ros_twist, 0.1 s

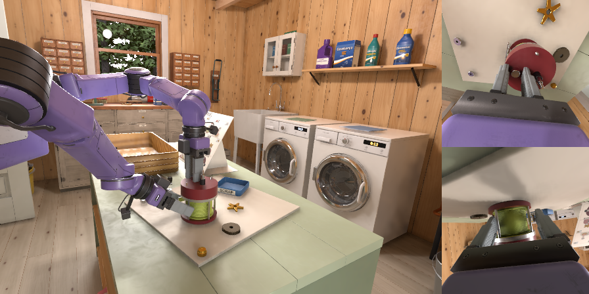R 492 203 51, 66 49 -56, -60 80 0, 80. L 519 242 130, 0 0 -100, 71 -71 0, 29. Base. Camera 651 -466 394, -7 97 -23, 100 8 4

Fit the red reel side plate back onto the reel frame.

right_twist: {linear: {x: 0.000, y: 0.000, z: 0.000}, angular: {x: 0.00, y: 0.00, z: 0.00}}
right_gripper: {position: 0.070}
left_twist: {linear: {x: -0.001, y: 0.000, z: 0.061}, angular: {x: 0.00, y: 0.00, z: 0.00}}
left_gripper: {position: 0.029}
cmd_vel: {linear: {x: 0.000, y: 0.000}, angular: {z: 0.00}}
